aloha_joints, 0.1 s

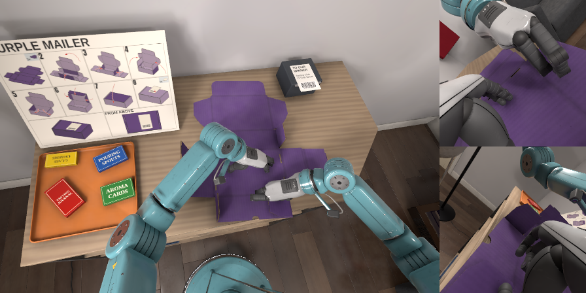R joints 31 31 -39 109 76 -71 -46, 386 -62 12, 0 20 -98, 0 98 20, 29, tips 16 16 107, 16 78 107, 6 43 74. L joints 52 9 -48 78 64 -77 -46, 481 -27 15, 2 -2 -100, 1 100 -2, 96, tips 16 10 122, 21 -105 124, 4 -109 125. Torso joints 319. Base. Camera 261 140 694, 40 -11 -91, -8 -99 8
[0.905, 0.150, -0.834, 1.369, 1.123, -1.338, -0.795, 1.00, 0.016, 0.010, 0.122, 0.021, -0.105, 0.124, 0.004, -0.109, 0.125, 0.547, 0.546, -0.674, 1.895, 1.320, -1.243, -0.808, 0.30, 0.016, 0.016, 0.107, 0.016, 0.078, 0.107, 0.006, 0.043, 0.074, 0.319, 0.000, 0.000, 0.000]

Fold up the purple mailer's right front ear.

[0.899, 0.146, -0.845, 1.343, 1.115, -1.338, -0.802, 0.90, 0.017, 0.007, 0.123, 0.021, -0.106, 0.124, 0.004, -0.102, 0.127, 0.568, 0.555, -0.660, 1.910, 1.343, -1.265, -0.790, 0.30, 0.015, 0.016, 0.107, 0.016, 0.078, 0.107, 0.006, 0.043, 0.074, 0.318, 0.000, 0.000, 0.000]
